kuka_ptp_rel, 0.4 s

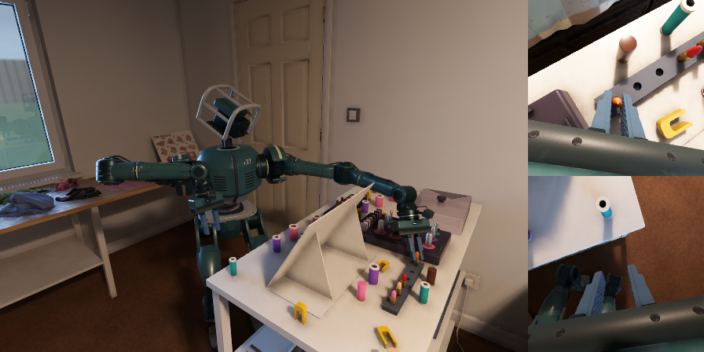R joints 117 48 -101 127 -80 80 54, 376 -141 131, 19 8 -98, 41 -91 0, 33. L joints 84 52 -81 46 94 -62 159, 656 490 47, 49 -9 -87, -22 -98 -2, 14. Torso joints 250. Base. Camera 1306 -232 603, -91 28 -30, 31 95 -3

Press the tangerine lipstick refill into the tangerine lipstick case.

R: PTP_REL {A1 0.00, A2 -0.07, A3 0.01, A4 -0.08, A5 0.04, A6 0.03, A7 -0.01}
L: PTP_REL {A1 2.36, A2 6.63, A3 2.34, A4 8.23, A5 1.69, A6 -4.11, A7 -16.28}
L: GRIP(6.5)
